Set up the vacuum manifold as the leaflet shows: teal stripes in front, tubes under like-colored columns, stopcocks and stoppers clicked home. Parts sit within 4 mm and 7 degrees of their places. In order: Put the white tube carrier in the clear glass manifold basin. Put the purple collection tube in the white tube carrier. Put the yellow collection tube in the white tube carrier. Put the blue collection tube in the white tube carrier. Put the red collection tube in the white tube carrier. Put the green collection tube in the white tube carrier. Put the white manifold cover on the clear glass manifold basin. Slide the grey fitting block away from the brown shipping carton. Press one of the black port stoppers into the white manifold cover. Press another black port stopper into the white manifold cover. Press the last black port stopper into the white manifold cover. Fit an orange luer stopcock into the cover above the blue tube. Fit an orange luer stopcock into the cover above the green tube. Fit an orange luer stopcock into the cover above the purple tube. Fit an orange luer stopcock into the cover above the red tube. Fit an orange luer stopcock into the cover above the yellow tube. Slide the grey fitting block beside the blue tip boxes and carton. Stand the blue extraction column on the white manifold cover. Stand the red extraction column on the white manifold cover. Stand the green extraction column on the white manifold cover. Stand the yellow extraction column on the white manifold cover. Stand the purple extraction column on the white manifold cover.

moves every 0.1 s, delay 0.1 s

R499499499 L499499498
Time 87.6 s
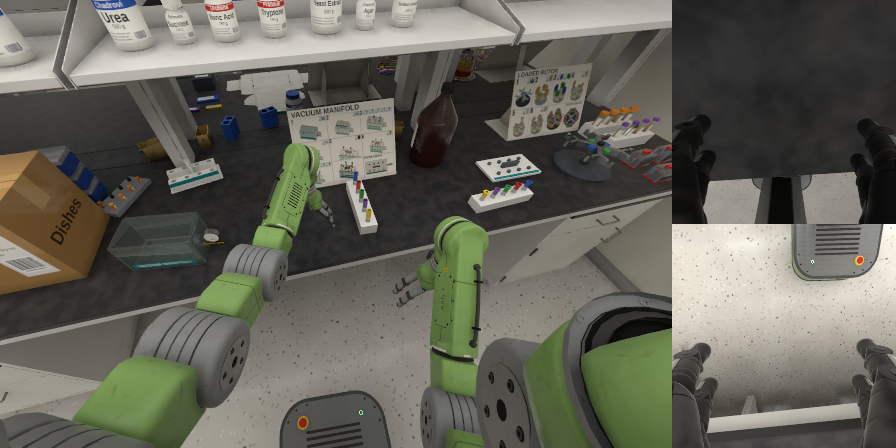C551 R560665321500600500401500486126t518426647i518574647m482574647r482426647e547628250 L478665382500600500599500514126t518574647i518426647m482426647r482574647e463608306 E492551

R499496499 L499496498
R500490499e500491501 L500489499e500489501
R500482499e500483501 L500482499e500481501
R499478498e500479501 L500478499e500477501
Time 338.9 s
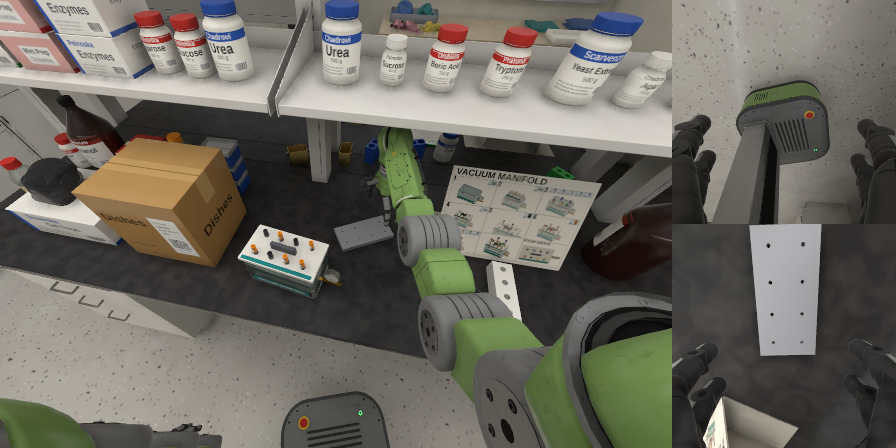C551 R542661398500600499469501595117t519433647i518566646m482566646r482435647e545598321 L389747232529596497512500599126t518574647i518426647m482426647r482574647e437647236 E492551

hold
hold
hold
hold
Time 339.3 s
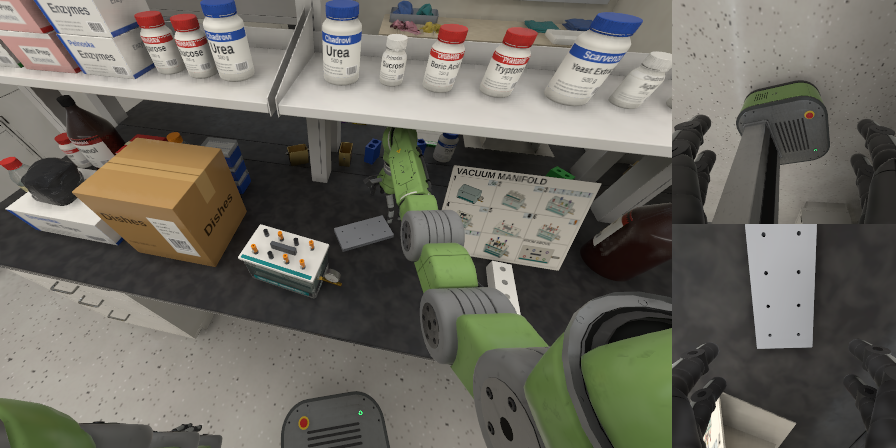C551 R543660399500600500469500595117t519433647i518566646m482566646r482435647e545599321 L390747232529596497512500599126t518574647i518426647m482426647r482574647e438648236 E492551

R500500499
R500500499
hold
R500499499
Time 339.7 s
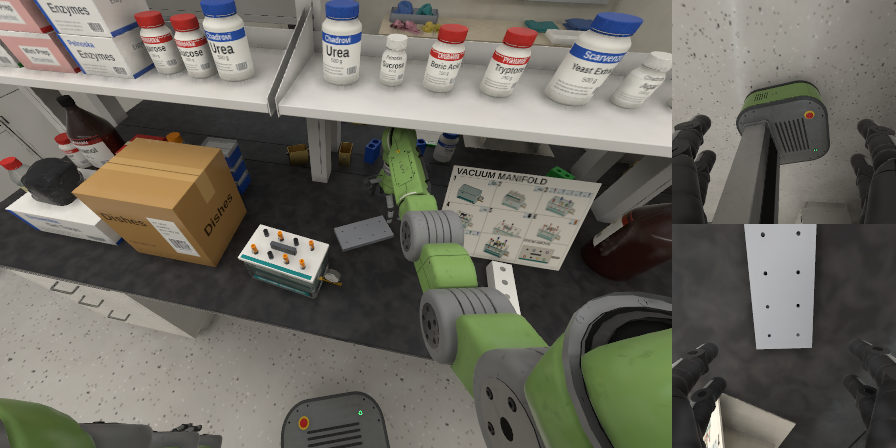C551 R542661399500600500469500595117t519433647i518566646m482566646r482435647e545599321 L390747232529596497512500599126t518574647i518426647m482426647r482574647e438647236 E492551

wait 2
R501499498
R502499498
R503499498 B501501501
R504500497
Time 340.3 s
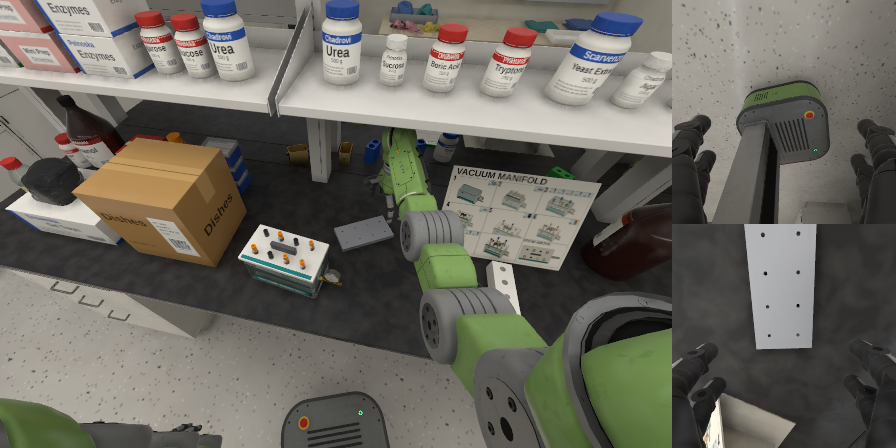C551 R542661399500600500469500595117t519433647i518566646m482566646r482435647e545599321 L390747232529596497512500599126t518574647i518426647m482426647r482574647e437647236 E492551

R504500496 B502502502
R505500496 B503502502
R507499496500501500500 B503503502
R507499496 B503503502
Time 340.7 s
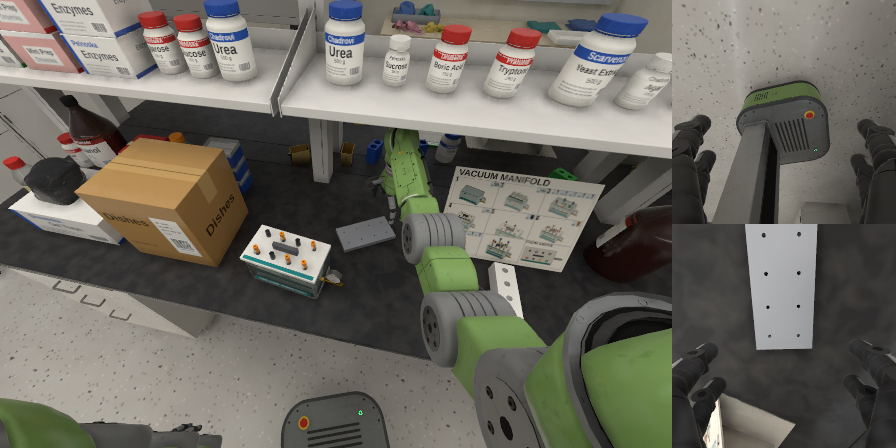C551 R545661398500600500469500595117t519433647i518566646m482566646r482435647e546600320 L390747232529596497512500599126t518574647i518426647m482426647r482574647e438647236 E492551

R508499494 B504503503
R509499493500501500500 B505503504
R510500494 B505504504
R511500494 B505505504
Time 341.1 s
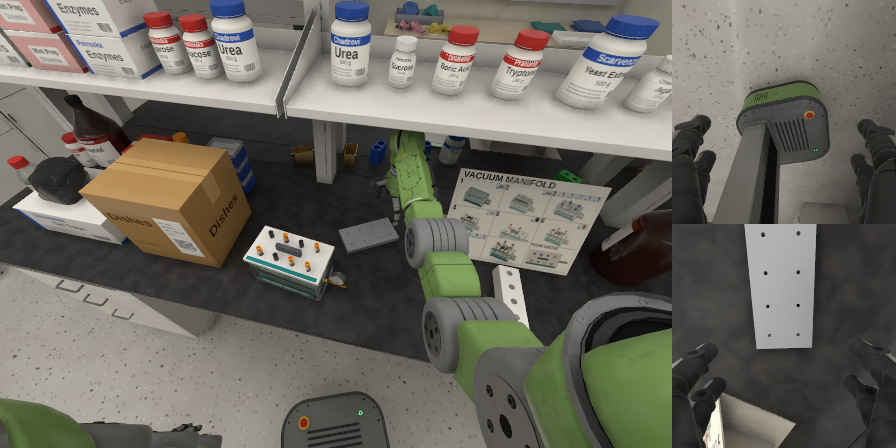C551 R548661396500600500470500595117t519433647i518566646m482566646r482435647e547602318 L389747232529596497512500599126t518574647i518426647m482426647r482574647e437647236 E492551

R512499493500501500500 B505505505
R512499491 B506505505
R513499491500501500500 B506506505
R515499490 B507507505
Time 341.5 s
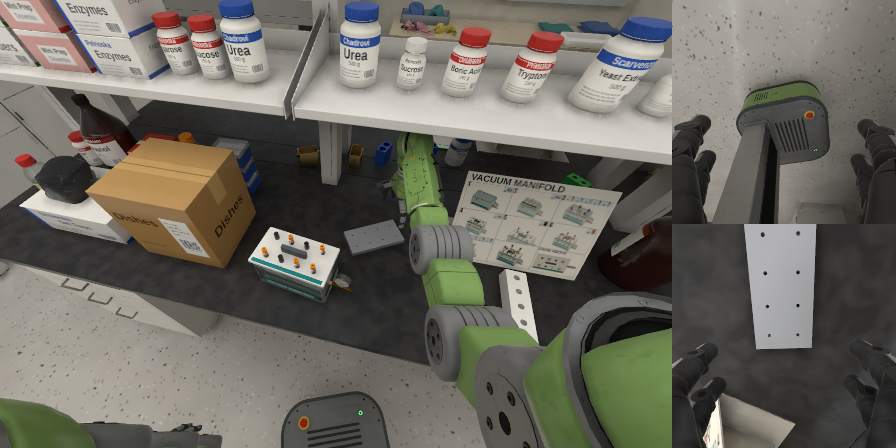C551 R553661393500600500471500596117t519433647i518566646m482566646r482435647e550604316 L390747232529596497512500599126t518574647i518426647m482426647r482574647e437648236 E492551

R515500490500501500500 B507507506
R515500490500502500500 B508506507
R516500490 B508507507
R518499489 B509508507
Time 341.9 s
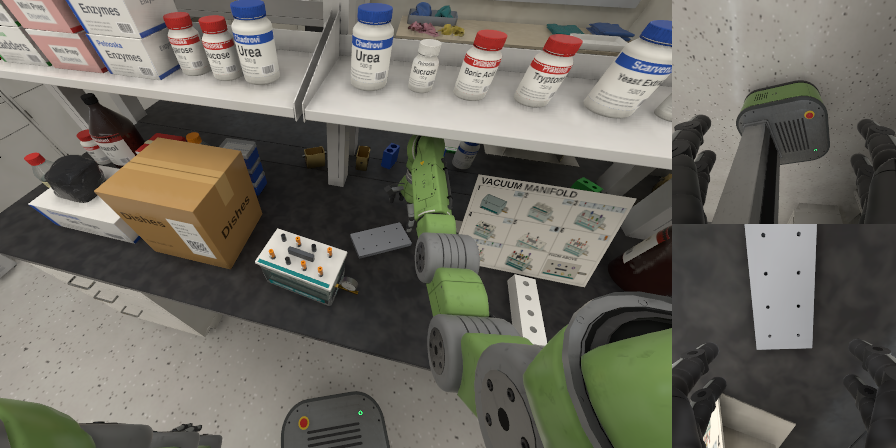C551 R560661388500600501473499596117t519433647i518566646m482566646r482435647e553606312 L389747232529596497512500599126t518574647i518426647m482426647r482574647e438648236 E492551

R518500488499501500500 B509508507
R518499487499502500500 B509508508
R519499487500502499500 B509508508
R520500486500502499500e507502490 B510509508
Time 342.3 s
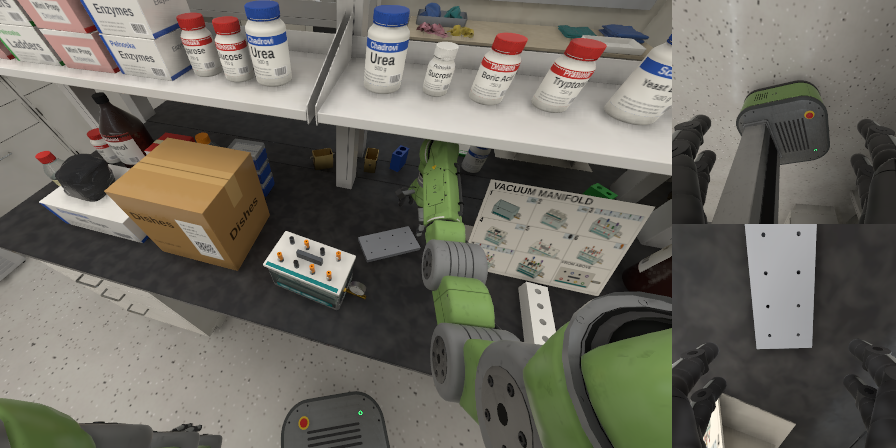C551 R567661384500600500475500597117t519433647i518566646m482566646r482435647e556608308 L389747232529596497512500599126t518574647i518426647m482426647r482574647e437647236 E492551

R520499486500502500500e508500491 B510509508
R520499486 Le500501500 B511510509
R520500485500502500500 B511510509
R522500485 B511510509
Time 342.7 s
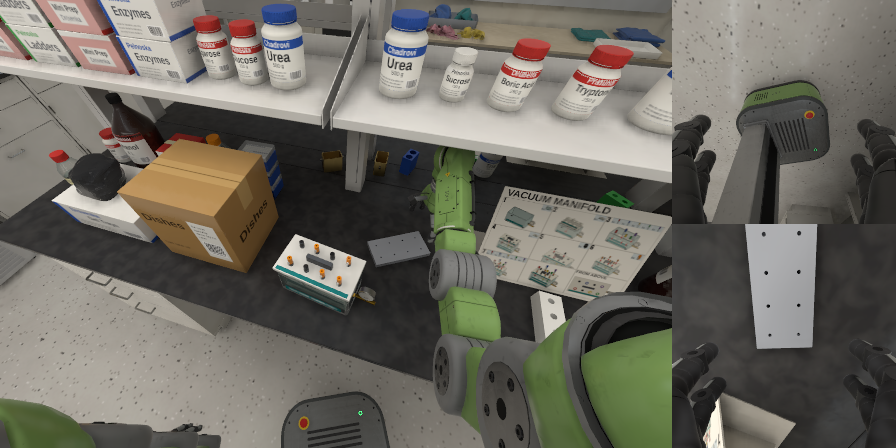C551 R576661378500600501478499598117t519433647i518566646m482566646r482435647e560610303 L389747233529596497512500599126t518574647i518426647m482426647r482574647e438647236 E492551

R522499485499502500500 B511510509
R523499483499502500500 B512510510
R523500482500502500500 B512510510
R523500482500502500500 B512511510
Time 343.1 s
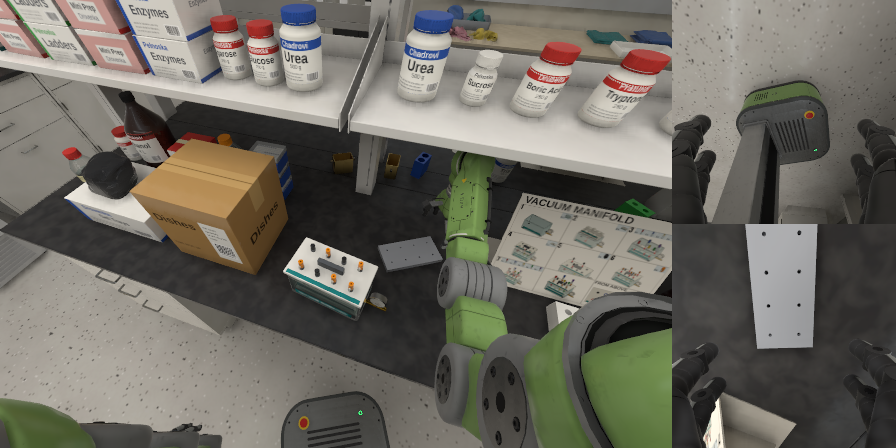C551 R586661371500600501481499598117t519433647i518566646m482566646r482435647e563611298 L389747233529596497512500599126t518574647i518426647m482426647r482574647e438647236 E492551

R523500482500502500500 B512511510
R523499482500502499500 B513511511
R523499481499502499500e507498490 B513511511
R524499481499502500500e507496490 Le498498500 B513512511
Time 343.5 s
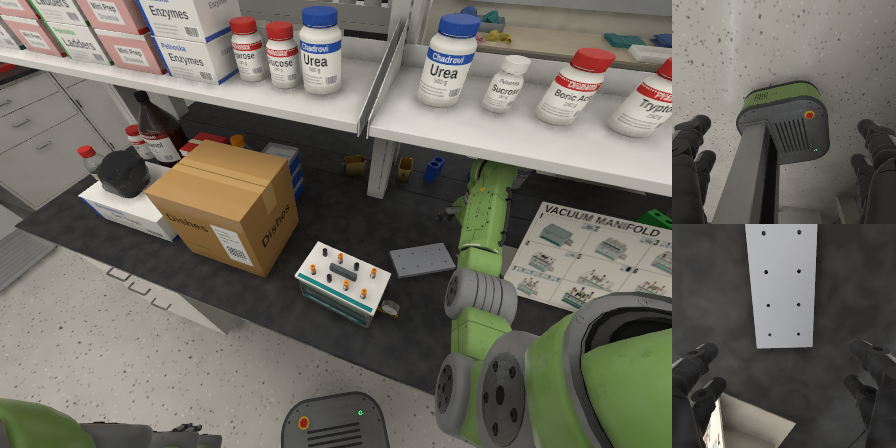C551 R594661365500600500483500599117t519433647i518566646m482566646r482435647e565612294 L389747233529596497512500599126t518574647i518426647m482426647r482574647e437647236 E492551

R524499481500503500500 B513512510
R524501479 B514512511
R524499480500502500500 B514512511
R524500479499502500500 B513512511
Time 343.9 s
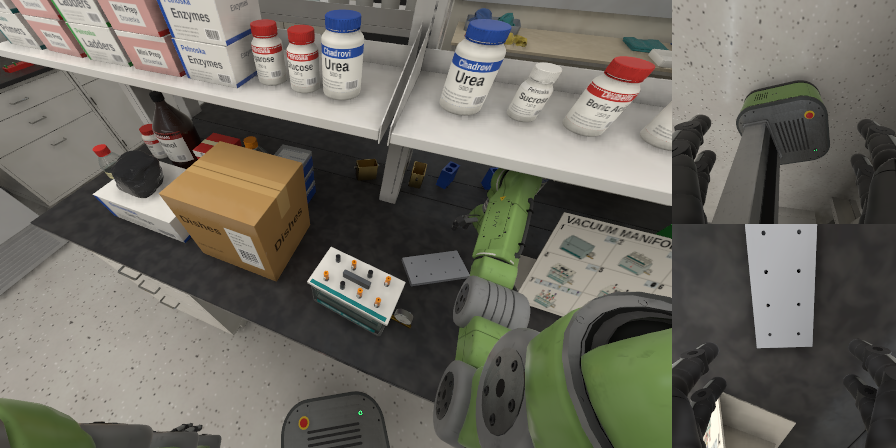C551 R605661356500600501487499599117t519433647i518566646m482566646r482435647e569613289 L389747233529596497512500599126t518574647i518426647m482426647r482574647e438647236 E492551

R524499479499503500500 B513512511
R524499478 B514512512
R524499479500502500500 B514512512
R524500479500502499500 B514513511
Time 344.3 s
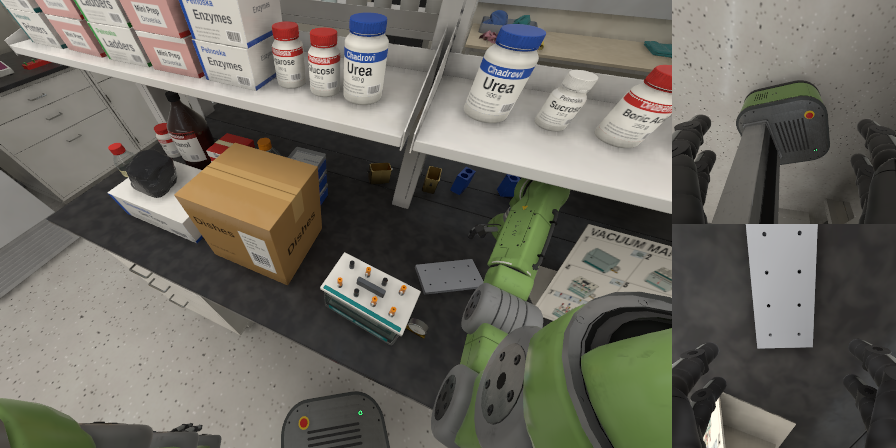C551 R615661348500600500490500600117t519433647i518566646m482566646r482435647e572613285 L389747233529596497512500599126t518574647i518426647m482426647r482574647e438647236 E492551

R523500478500503499500 B514513511
R523499477 B514512511
R523499477500502500500 B513512512
R524499477500502500500 B513512511
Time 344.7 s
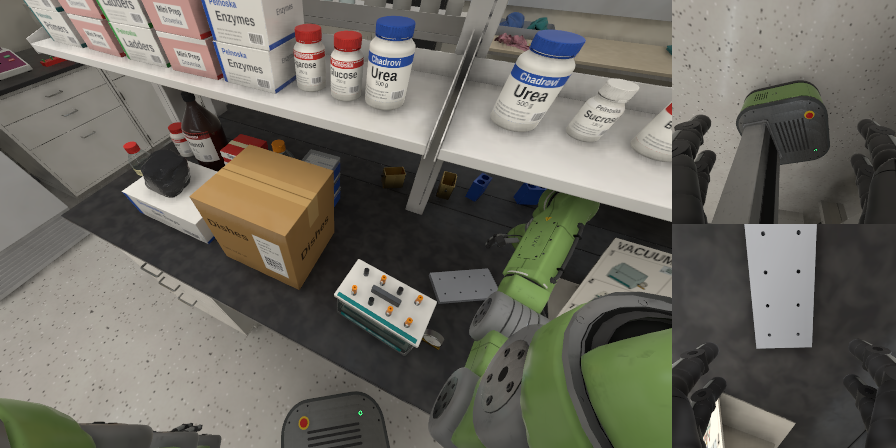C551 R624661340500600500493500600117t519433647i518566646m482566646r482435647e575613282 L390748233529596497512500599126t518574647i518426647m482426647r482574647e437647236 E492551

R523500477500503500500 B514512511
R523499477499503500500 B514512511
R522500477499502500500 B514513512
R522499477500502500500 B513512511
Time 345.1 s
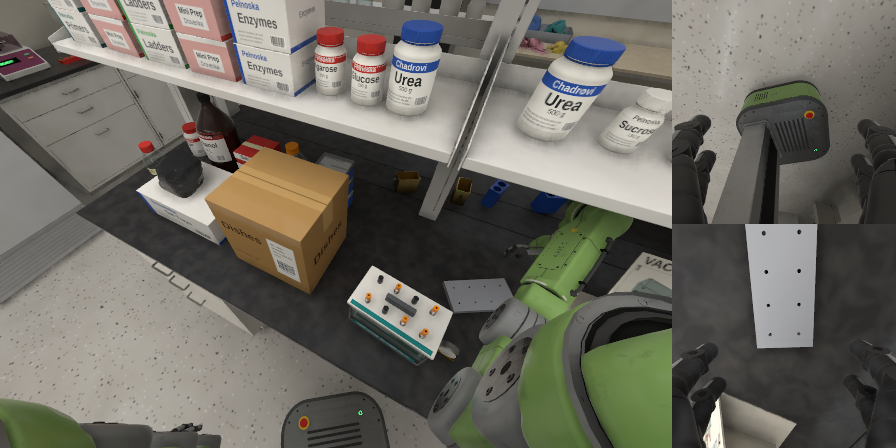C551 R633661330500600500496500600117t519433647i518566646m482566646r482435647e578613279 L389747233529596497512500599126t518574647i518426647m482426647r482574647e436647236 E492551

R521499477500502499500 B513512511
R521499477500502499500 B513512511
R521500477500502500500e508495493 Le500501500 B514512511
R520499477500502500500 B513511511
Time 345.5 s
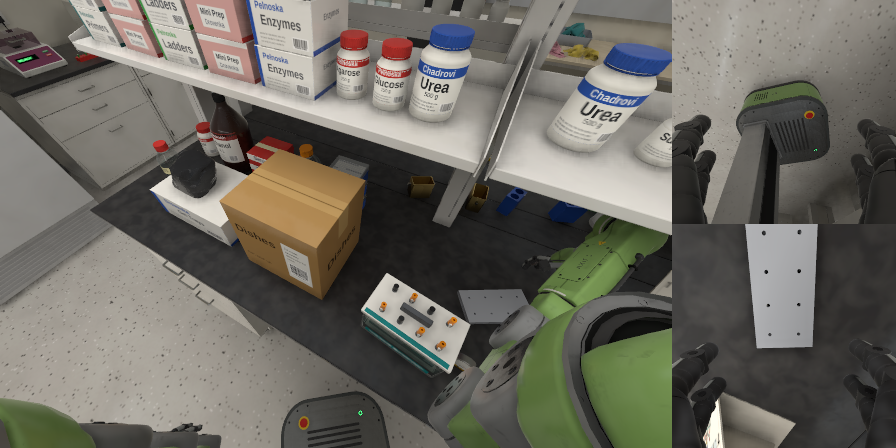C551 R642661321500600500499500600117t519433647i518566646m482566646r482435647e581612276 L389747233529596497512500599126t518574647i518426647m482426647r482574647e437647237 E492551

R520499477500503500500 B513511511
R519499478 B513512511
R519500478499502500500 B513512510
R518500478499502499500 B512511510
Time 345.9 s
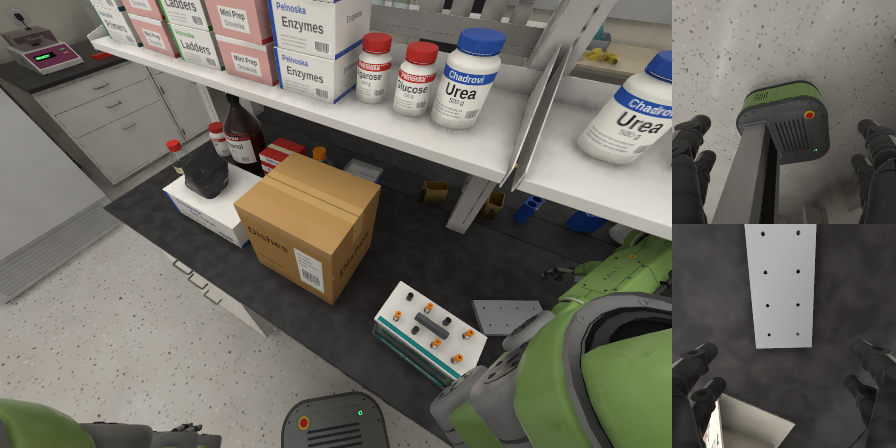C551 R651661311500600500503500600117t519433647i518566646m482566646r482435647e586611272 L389747233529596497512500599126t518574647i518426647m482426647r482574647e437647236 E492551

R517499478500502499500 B512510510
R517499478500502500500 B512510510
R518499478500502500500 B511510509
R517499480500502500500 B511510509
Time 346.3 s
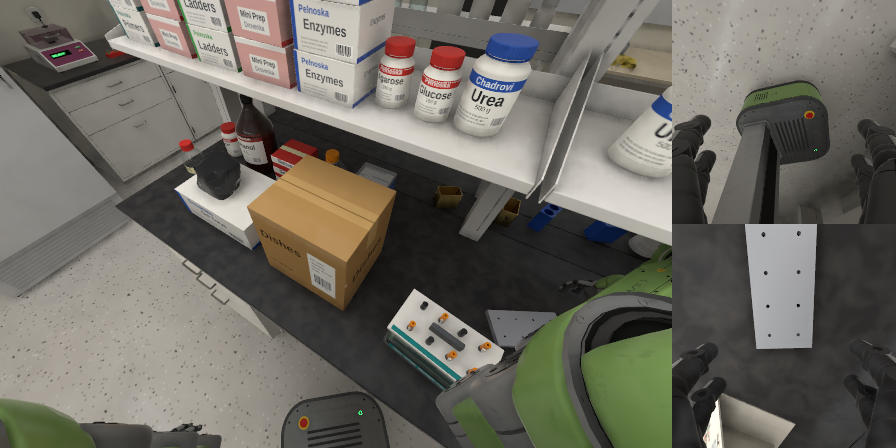C551 R659661302500600500506500600117t519433647i518566646m482566646r482435647e590610270 L389747233529596497512500599126t518574647i518426647m482426647r482574647e437647236 E492551

R515500480500502499500 B511510509
R514499480500502499500 B511510509
R513499481 B510509508
R514498482500502500500 B510509508
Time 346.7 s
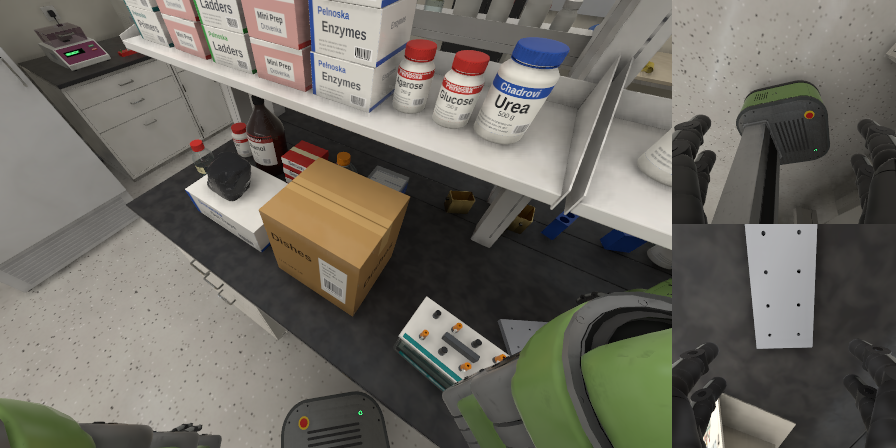C551 R664661295500600500508500600117t519433647i518566646m482566646r482435647e593609268 L389747233529596497512500599126t518574647i518426647m482426647r482574647e437647236 E492551

R514500482 B510509508
R513500482 B509508508
R512499483500501499500 B509507507
R511499483500502499500 B508507507
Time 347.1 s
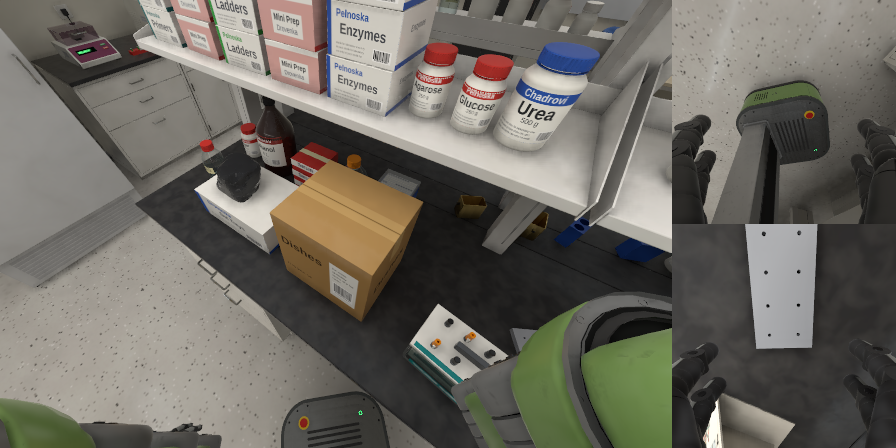C551 R670661288500600500510500600117t519433647i518566646m482566646r482435647e597608266 L389747233529596497512500599126t518574647i518426647m482426647r482574647e437647236 E492551

R511500484500502500500 B508508507
R510499485 B508507507
R509499485500501500500 B508507506
R508499487 B507506506
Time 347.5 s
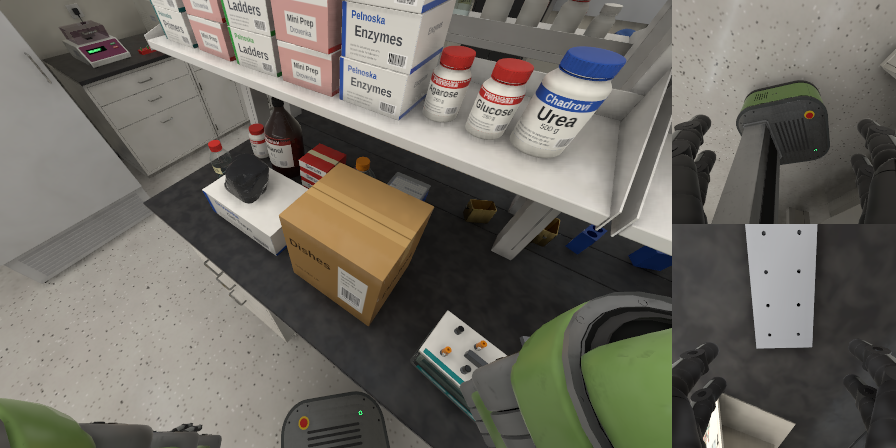C551 R674661282500600500512500599117t519433647i518566646m482566646r482435647e600607264 L389747233529596497512500599126t518574647i518426647m482426647r482574647e437647237 E492551

R508500488500502500500 B506506505
R508499488 B506505505
R507499488 B506505504
R506499489e504495497 B505505504
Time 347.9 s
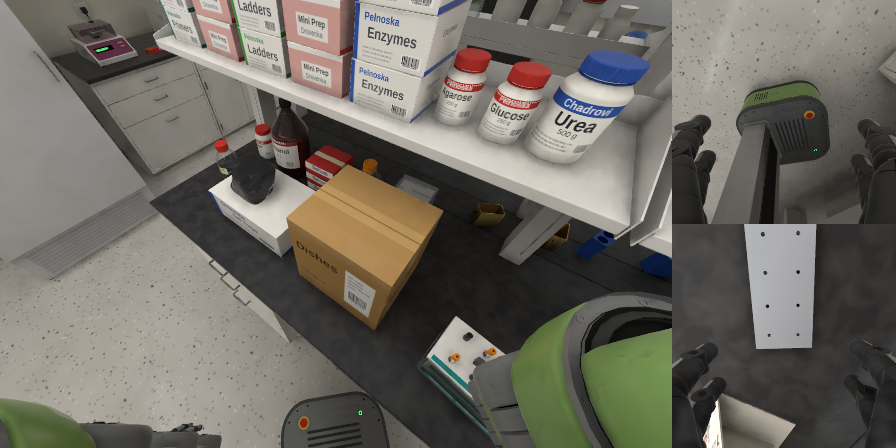C551 R678661277500600500514500599117t519433647i518566646m482566646r482435647e603606262 L389747233529596497512500599126t518574647i518426647m482426647r482574647e437647237 E492551

R505499491499501499500e503496497 B505504504
R504499492e503497498 B504504504
R504499492500501500500 B504503503
R504500493 B503503503
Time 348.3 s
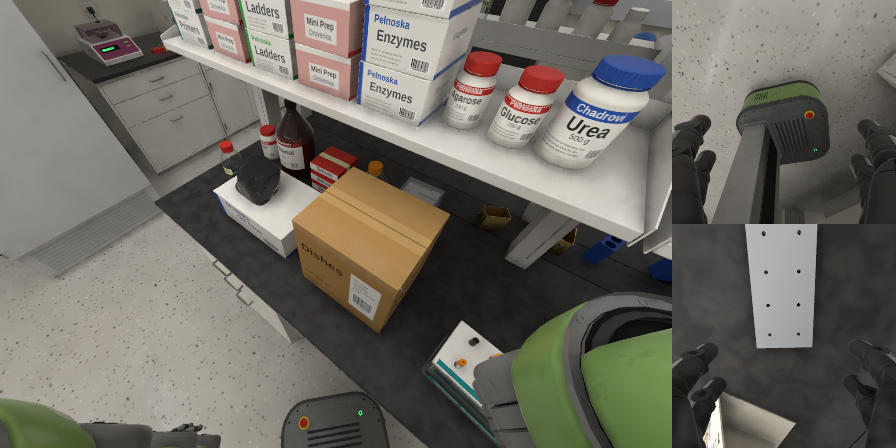C551 R680662274500600500515500599117t519433647i518566646m482566646r482435647e604604260 L389748233529596497512500599126t518574647i518426647m482426647r482574647e436647236 E492551

R503499494 B503502503
R503499495 B503502502
R502499496 B502502501
R501500497 B501502501
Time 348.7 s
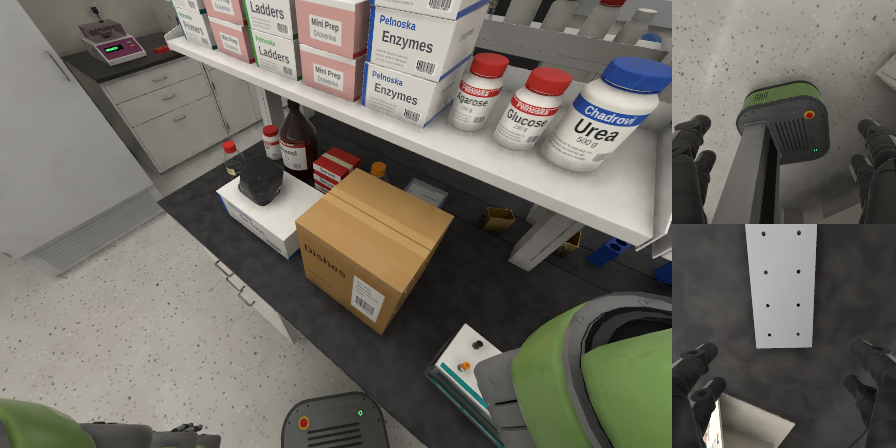C551 R681662272500600500515500599117t519433647i518566646m482566646r482435647e605604260 L389748233529596497512500599126t518574647i518426647m482426647r482574647e436647237 E492551

hold
R500499498
hold
hold
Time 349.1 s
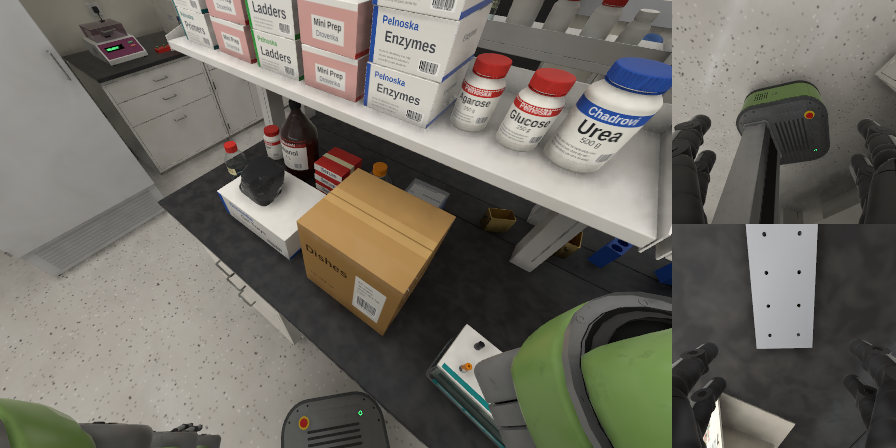C551 R682662272500600500515500599117t519433647i518566646m482566646r482435647e606604260 L389748233529596497512500599126t518574647i518426647m482426647r482574647e436647237 E492551

hold
hold
R498500500
R497506500
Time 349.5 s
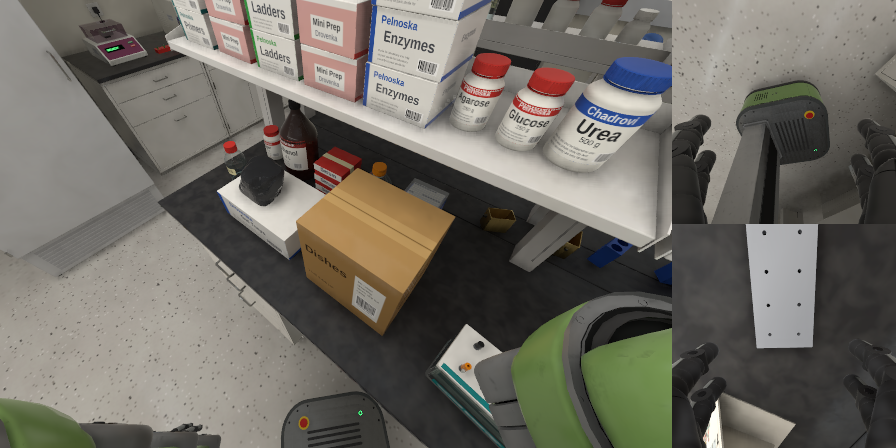C551 R681662272500600500515500599117t519433647i518566646m482566646r482435647e606604260 L389748233529596497512500599126t518574647i518426647m482426647r482574647e436647237 E492551

R496516501
R497529500
R498539500
R499543500
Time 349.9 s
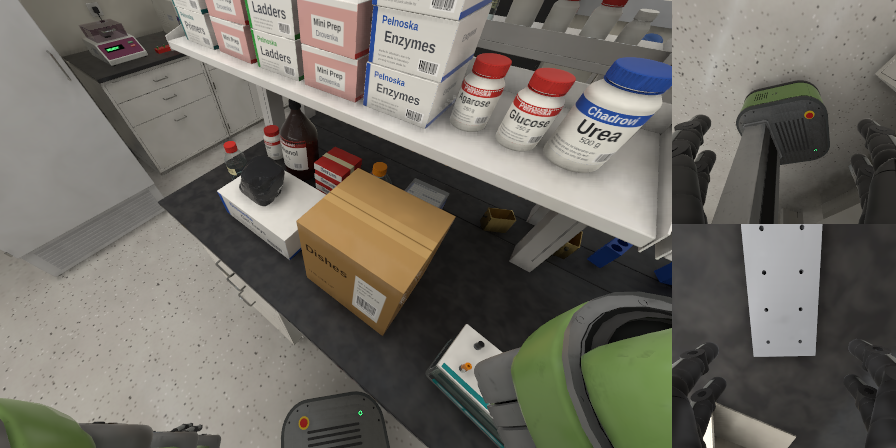C551 R681673272499600500515500599117t519433647i518566646m482566646r482435647e605609260 L389748233529596497512500599126t518574647i518426647m482426647r482574647e436647237 E492551

R500542500
R500536500
R499529499
R499519500
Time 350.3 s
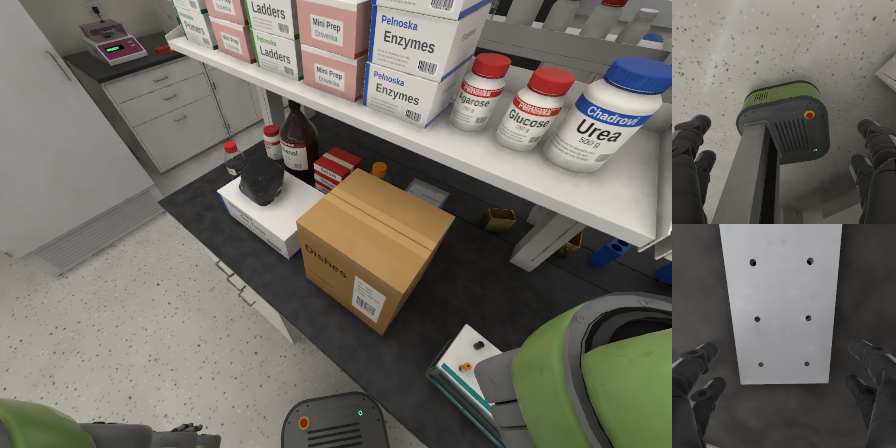C551 R681688272499600500515500599117t519433647i518566646m482566646r482435647e606614260 L389748233529596497512500599126t518574647i518426647m482426647r482574647e436647236 E492551

R499512500
R499505500
hold
hold
